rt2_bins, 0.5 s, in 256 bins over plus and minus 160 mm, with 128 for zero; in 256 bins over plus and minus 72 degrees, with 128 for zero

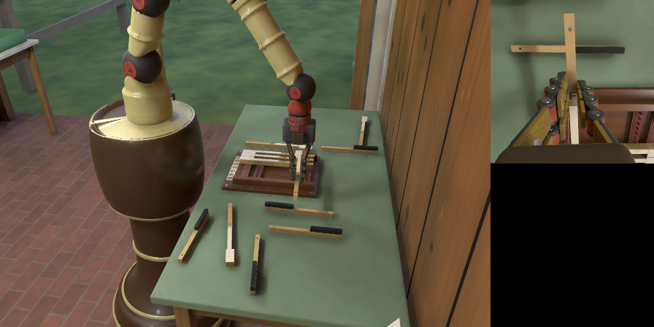R 582 -78 936, 0 0 -100, -98 -19 0, 11. Base. Camera 832 -1145 1640, -31 80 -52, 94 35 -3

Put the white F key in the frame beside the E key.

0 99 186 128 128 128 198 255 128 128 128
